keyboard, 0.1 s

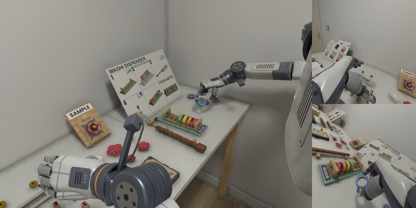R 209 507 901, -38 92 -5, -93 -38 -2, 26, tips 15 18 124, 15 72 126, 7 45 65, -10 42 58, -22 41 52. L -191 344 340, -34 61 71, 94 30 18, 96, tips 15 12 123, 21 -106 124, 4 -106 125, -13 -107 122, -28 -104 102. Base. Camera 597, -2 50 87, 100 3 0

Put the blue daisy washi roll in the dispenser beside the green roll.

R> a17 s8 i7 q4 j1 x15 ring 0 0 -1
